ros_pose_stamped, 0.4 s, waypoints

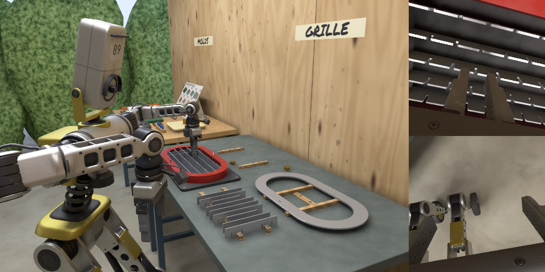R 328 -280 156, 0 0 -100, 0 -100 0, 110. L 260 500 86, 0 1 -100, 54 -84 -1, 21. Base. Camera 589 -948 569, -18 95 -27, 98 18 -4
right_pose: {position: {x: 0.3283, y: -0.2801, z: 0.1558}, orientation: {x: 1.000, y: 0.000, z: 0.000, w: 0.000}}
right_gripper: {position: 0.1100}
left_pose: {position: {x: 0.2601, y: 0.4995, z: 0.0857}, orientation: {x: -0.960, y: -0.279, z: -0.001, w: 0.004}}
left_gripper: {position: 0.0211}
base: {forward: 0.0000, left: 0.0000, turn_left: 0.000}

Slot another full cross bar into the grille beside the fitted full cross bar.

right_pose: {position: {x: 0.3284, y: -0.2800, z: 0.1561}, orientation: {x: 1.000, y: 0.000, z: 0.000, w: 0.000}}
left_pose: {position: {x: 0.3297, y: 0.3734, z: 0.0854}, orientation: {x: -0.960, y: -0.279, z: -0.001, w: 0.001}}
